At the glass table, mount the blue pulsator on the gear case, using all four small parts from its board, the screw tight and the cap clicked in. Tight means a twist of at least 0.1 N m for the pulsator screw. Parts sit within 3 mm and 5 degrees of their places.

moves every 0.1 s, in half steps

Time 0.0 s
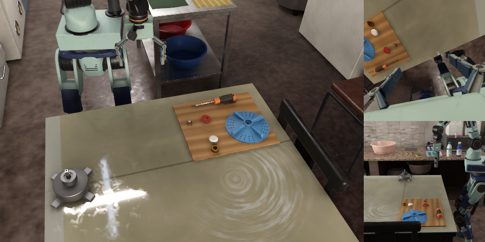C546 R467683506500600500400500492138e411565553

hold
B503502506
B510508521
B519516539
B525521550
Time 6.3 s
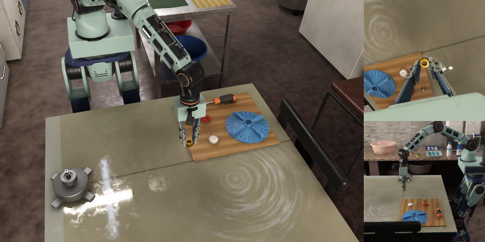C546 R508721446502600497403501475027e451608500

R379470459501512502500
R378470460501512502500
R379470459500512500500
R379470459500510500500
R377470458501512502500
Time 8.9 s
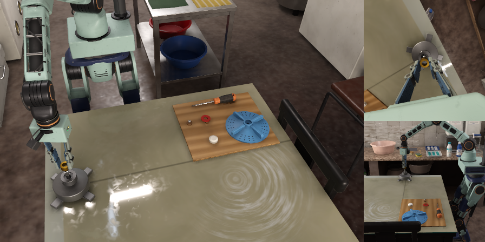C546 R409713413500600497400500502027e401602493

R500512500
R500520500
R500528500
R500534500
R500536500
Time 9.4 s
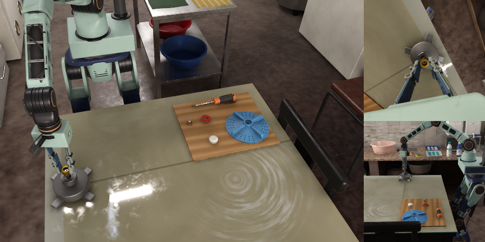C546 R409719413500600497400500502027e401605491

R500532500
R500526500
R501518502
R501512502
hold
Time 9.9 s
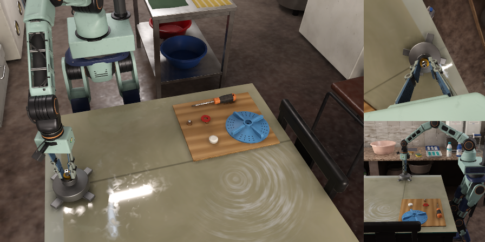C546 R409725413500600496400500502027e401608489

hold
hold
R501506502502502499515
hold
hold
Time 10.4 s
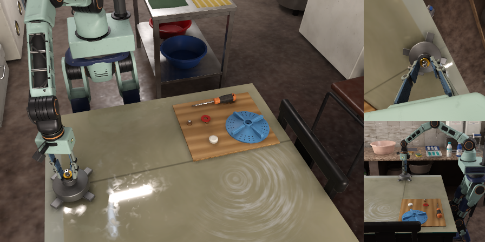C546 R410726413500600497400500503041e401609489

R497502499
hold
hold
R497486499498500501516
R498468501
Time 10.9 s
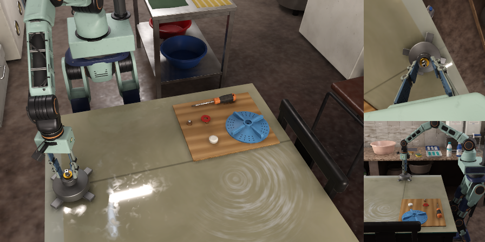C546 R409725413500600497400500503042e401608489

R503442503499498498500
R513428510
R540436526500494500500
R571458547501490502500e523448532
R594482564503488501500
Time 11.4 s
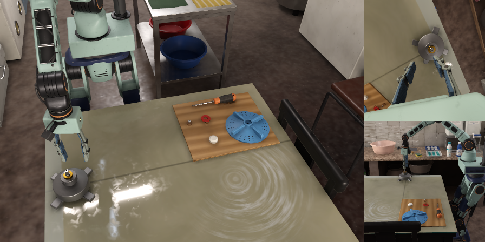C546 R420710421500600496400500497058e404596496

R600498570502486499500
R604508572502484499500
R605510574503482501500
R605512574503480501500
R604514572502480499500
